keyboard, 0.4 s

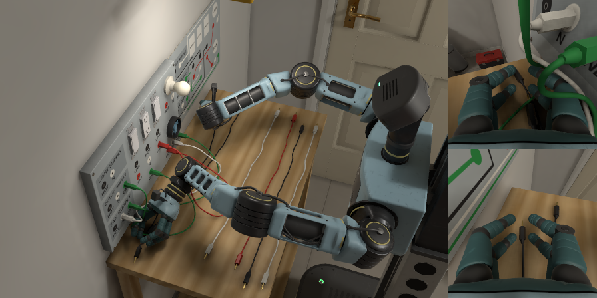R -23 1115 1292, 7 57 82, 100 0 -8, 19, tips 19 -18 131, 19 18 131, -19 18 131, -19 -18 131. L -217 1133 775, -58 45 -68, -76 0 65, 19, tips 19 17 131, 19 -18 131, -19 -18 131, -19 18 131. Base. Camera 1169, 0 71 70, 100 0 0

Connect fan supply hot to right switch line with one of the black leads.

R> x1 L> d7 w23 i1 l1 z2 thumb 0 1 0
